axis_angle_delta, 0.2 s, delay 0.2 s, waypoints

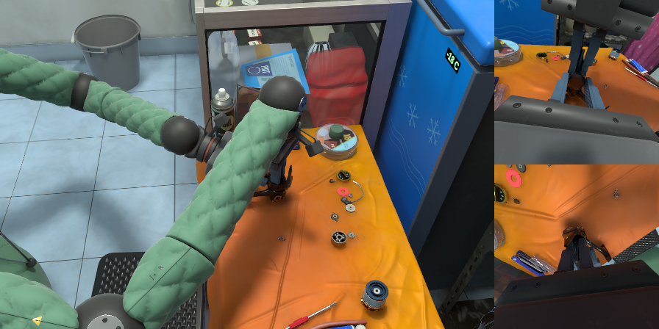R 889 28 579, 0 0 -100, -56 -83 0, 10. L 863 41 569, 87 -43 -25, -45 -89 0, 30. Camera 752 -666 1336, 7 69 -72, 99 -10 0

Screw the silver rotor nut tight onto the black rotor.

right position: 0.0 0.0 0.2; rotation: -0.01 0.00 1.00 11.4; gripper: 1.4
left position: -0.1 0.0 0.0; rotation: -0.51 0.21 -0.83 0.8; gripper: 2.1
